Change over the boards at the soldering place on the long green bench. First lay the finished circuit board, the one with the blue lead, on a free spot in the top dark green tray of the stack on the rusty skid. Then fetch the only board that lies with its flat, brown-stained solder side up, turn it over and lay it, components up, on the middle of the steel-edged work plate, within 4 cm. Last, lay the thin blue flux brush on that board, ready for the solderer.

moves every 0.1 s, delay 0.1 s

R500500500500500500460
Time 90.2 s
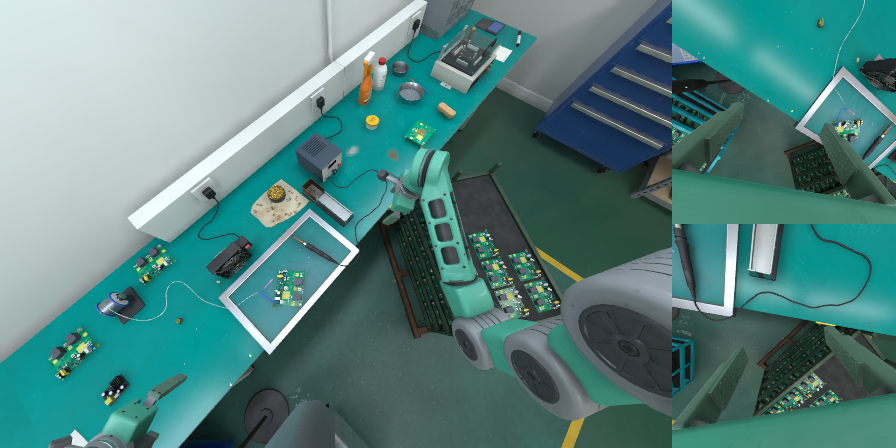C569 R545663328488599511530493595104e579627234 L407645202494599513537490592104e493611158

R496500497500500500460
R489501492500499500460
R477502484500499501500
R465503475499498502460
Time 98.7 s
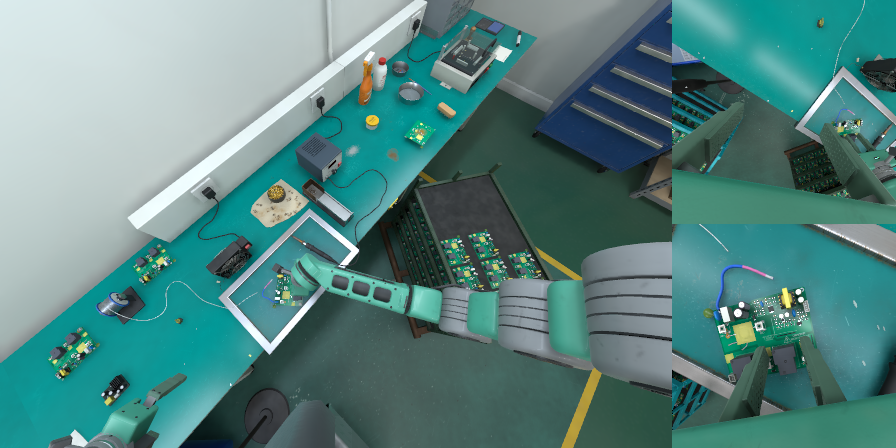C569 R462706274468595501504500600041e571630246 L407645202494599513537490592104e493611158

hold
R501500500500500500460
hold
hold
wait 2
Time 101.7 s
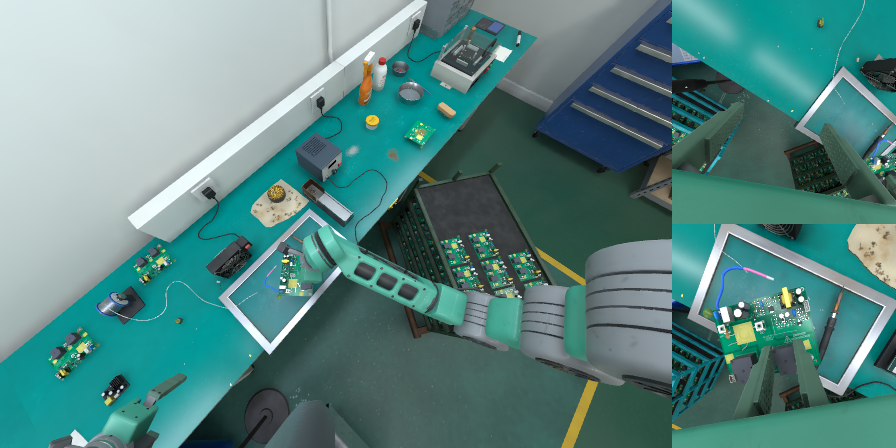C569 R474668280468595501504500600024e580628243 L407645202494599513537490592104e493611158

B506483500
B510471500
B513460500
B516451500
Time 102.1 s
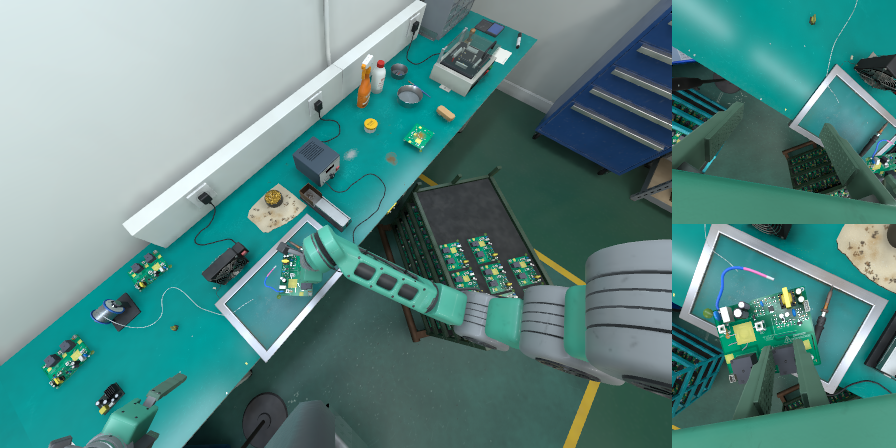C569 R474674283468595501503500600024e579635245 L407651205494599513536490593104e494617160

B519443500
B521439500
B521437500
B521437500
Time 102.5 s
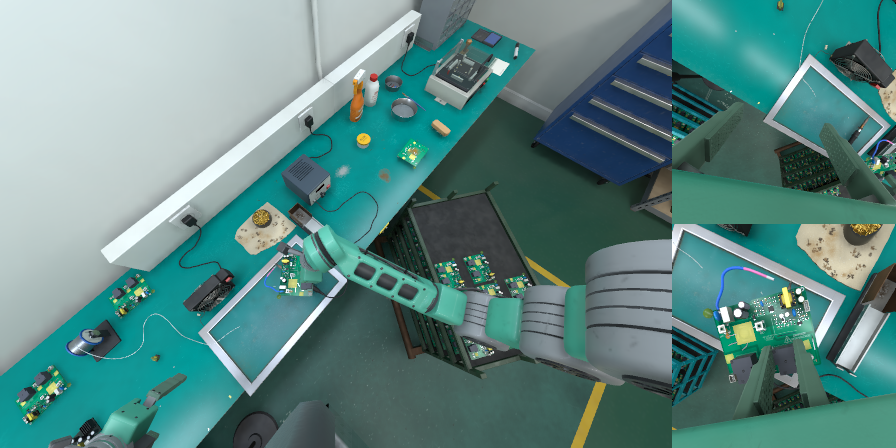C569 R477669286468595501502500600024e582630247 L411646207494599513535490593104e497612162

B520440500
B518447500
B515454500
B512463500
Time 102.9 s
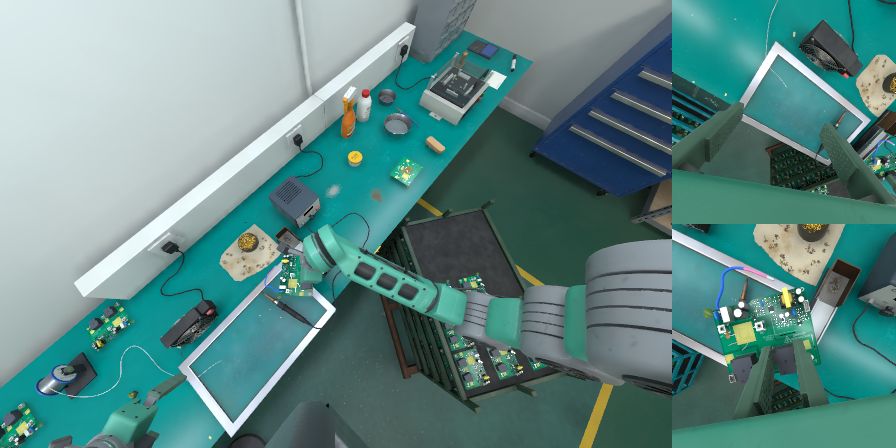C568 R475672284468595501502500600024e580633246 L409649206494599513536490593104e495615160

B509474500
B505487500
hold
hold
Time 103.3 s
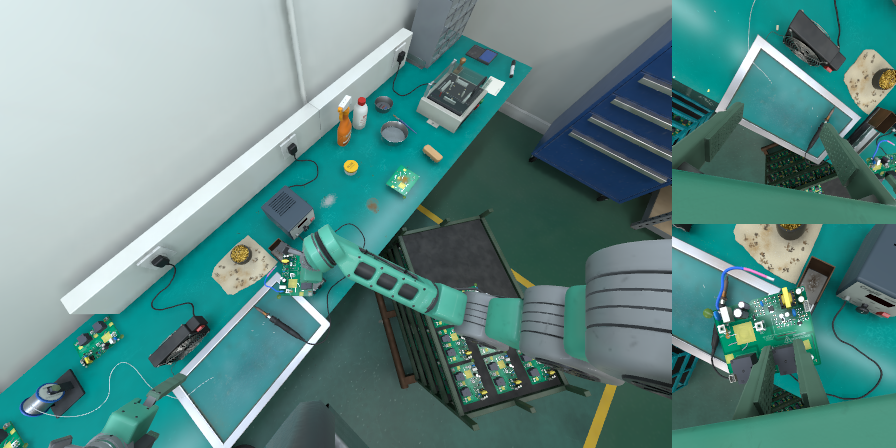C569 R474674282468595501502500600024e579634246 L408650203494599513535490593104e495617160

hold
hold
hold
R500500500
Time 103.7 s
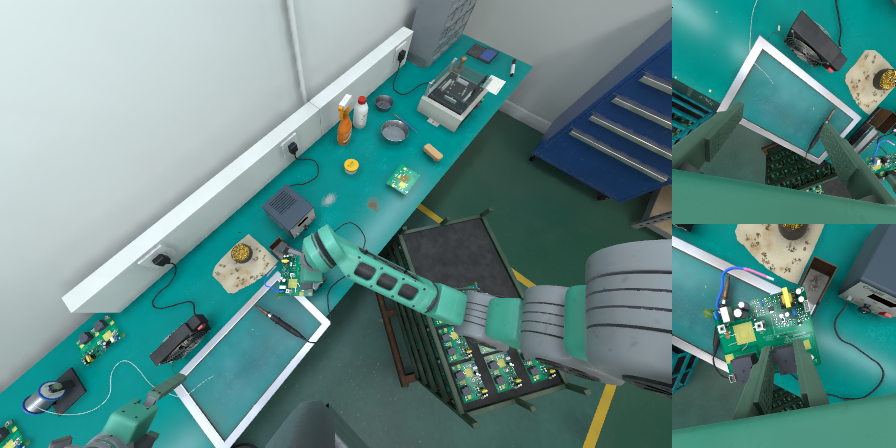C569 R473674282468595501502500600024e580634247 L407650203494599513535490593104e495616160

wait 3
R501500500
R506500502500504500500
R513499505500508500500
R525500509500515500500
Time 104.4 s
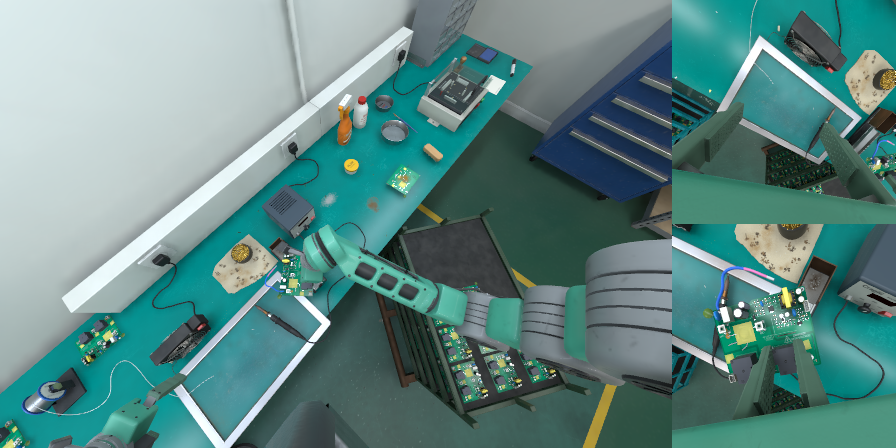C569 R474674282468595501502500600024e580634246 L407650203494599513535490593104e495616161

R535500513500521500500
R543500515500526500500
R547500517500529500500
R550500517500531500500
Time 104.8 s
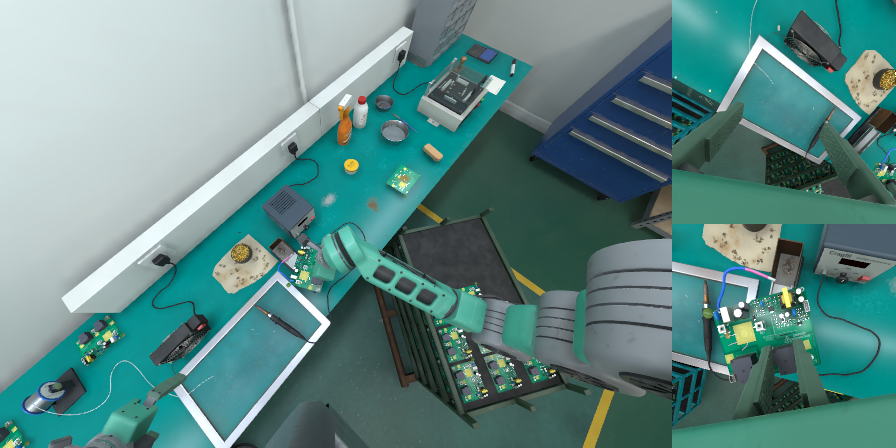C569 R486674286469595509529500596024e590632241 L407650203494599513535490593104e495616161

R551500517500531500500
R551500517500531500500
R550500517500530499500
R550500517500530499500
